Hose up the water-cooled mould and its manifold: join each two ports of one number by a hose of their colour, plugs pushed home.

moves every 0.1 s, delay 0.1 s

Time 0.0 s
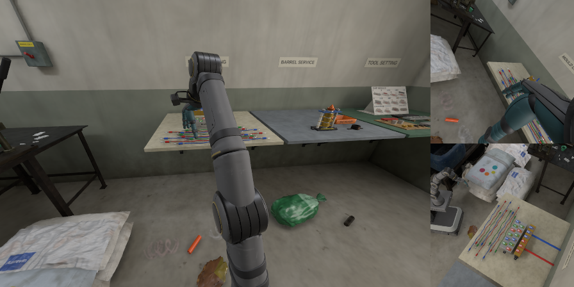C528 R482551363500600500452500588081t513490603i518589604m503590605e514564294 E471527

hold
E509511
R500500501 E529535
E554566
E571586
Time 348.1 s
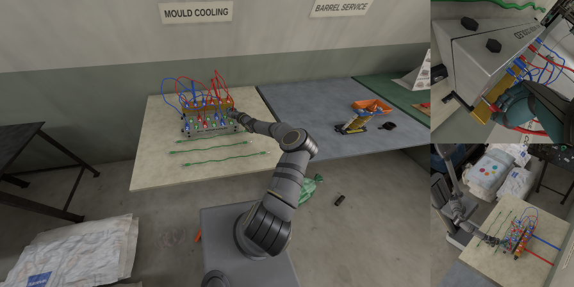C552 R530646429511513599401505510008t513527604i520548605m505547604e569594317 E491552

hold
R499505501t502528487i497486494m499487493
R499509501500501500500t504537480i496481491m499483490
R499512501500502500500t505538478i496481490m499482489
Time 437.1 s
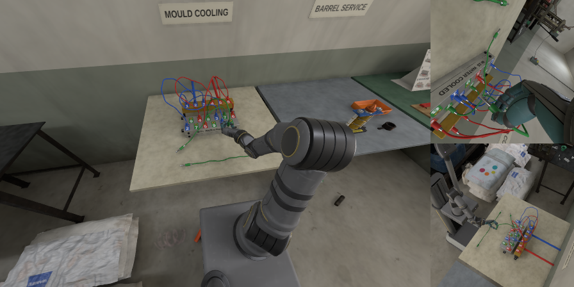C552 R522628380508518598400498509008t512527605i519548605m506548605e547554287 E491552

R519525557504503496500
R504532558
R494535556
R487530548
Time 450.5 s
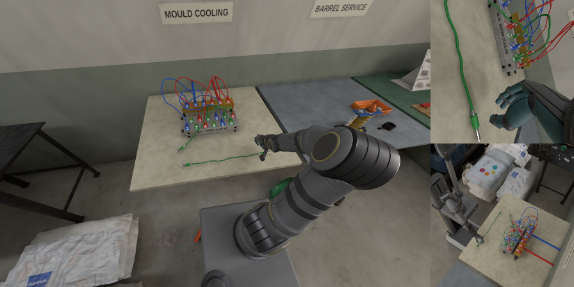C552 R565656364532593518453499588021t513523605i520556606m505556605e561555280 E491552

R508508495496507515500
R505506497497505510500
R502503499
hold
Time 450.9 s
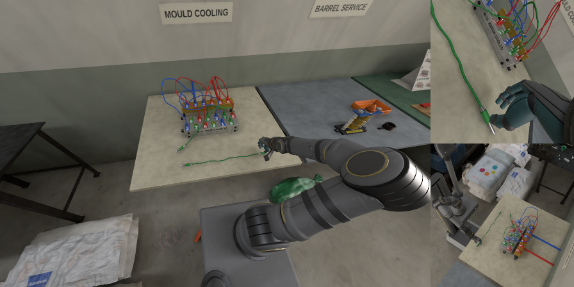C552 R568659361516598511462496592021t513523605i520556606m505556605e576563274 E491552

hold
R501513501
R502524502
R502530502500501500500
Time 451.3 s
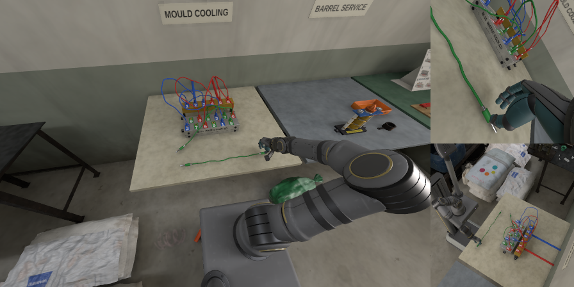C552 R568661361515598510463496593021t513523605i520556606m505556605e577564274 E491552

R501526502
R500517501
R500509501
hold
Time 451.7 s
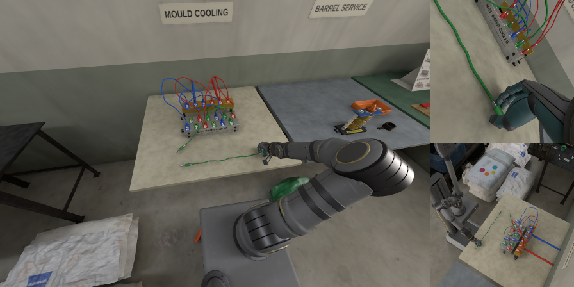C552 R569669361514598510464495593021t512522604i520556606m505556605e576565282 E491552

hold
hold
Rt501505500i500494500m500496500
hold
Rm500496500
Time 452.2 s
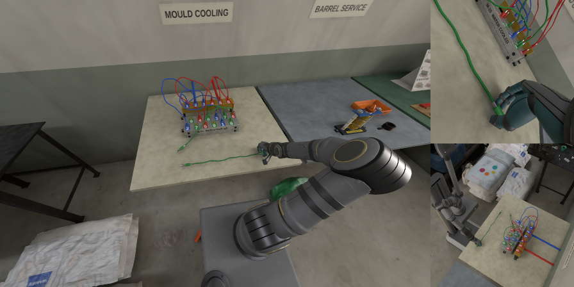C552 R569669362515598510464496593020t512522605i520555606m505554605e576565283 E491552

Rt501506500i500493499m500495500
Ri500493499
Rt500505500i500492499m500495500
Rt500501500m500501500
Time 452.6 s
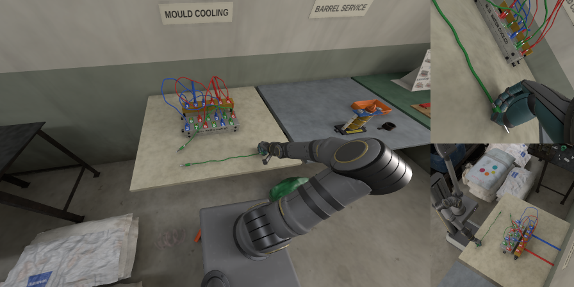C552 R569669362514598511464495593012t512527605i521552606m505550605e577565282 E491552

Rt500503499i499496499m500499500
Rt501512496i498492497m500495497
Rt502521492i497488495m499490495
Rt503526489i497485494m499488494
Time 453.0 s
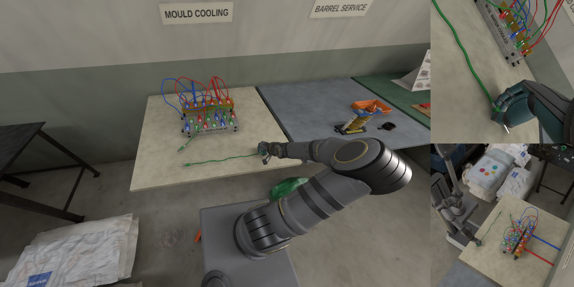C552 R569669362514598511464494593010t512528605i520552606m506549605e577565282 E491552

hold
Rt503523490
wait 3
R501501498
R499493498
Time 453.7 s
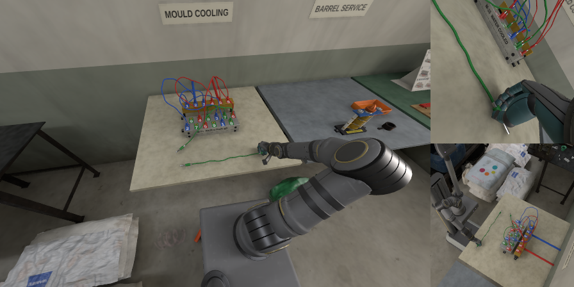C552 R569669362514598512464494593008t513530604i520551606m505549605e577565282 E491552

R495481498
R492467499t501520492i498487496m499490496
R491468499t501516494i499489497m500492497
R495479499m500492496
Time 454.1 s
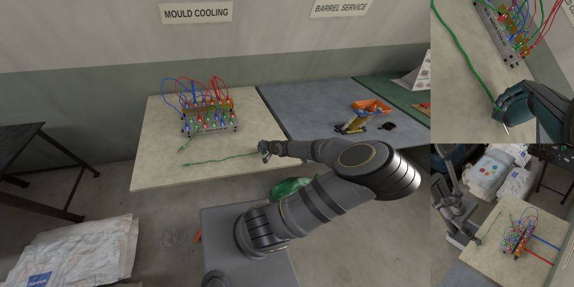C552 R567664361514598510464495593007t513530604i520551606m505549605e575563278 E491552

hold
R499498501
Ri497491496
hold
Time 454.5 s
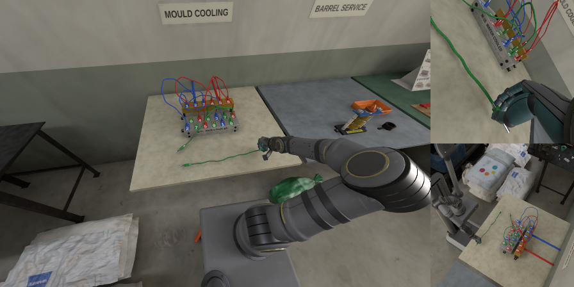C552 R566658361515598510464496593008t513529604i521550606m506549605e575562274 E491552

hold
hold
hold
R483489505504500500500
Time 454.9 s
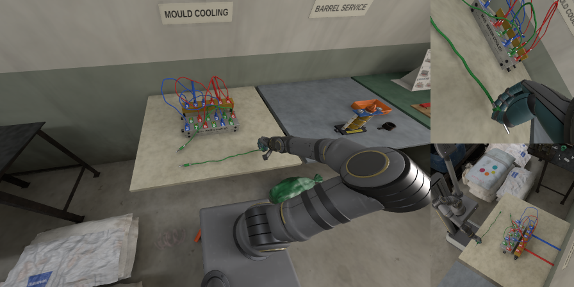C552 R566658361515598510464496593008t513529604i520550606m506549605e575562274 E491552

R467478508508500500500
R451468511512501502500
R447465512513502505500e455478496
R447466512513504510500e466485493
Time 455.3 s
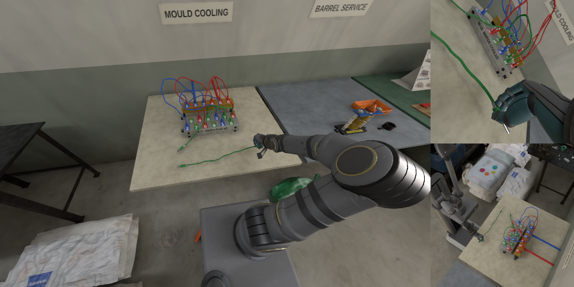C552 R557652363514597518464489593008t513529604i520550606m506549605e566556274 E491552

R450469512513505515500t502520492i498489496m499491496e478491492
R455473510512505518500t502522491i498488496m499490495
R459477509511505520500t502524489i498487495m499489494
R463480508509504522500
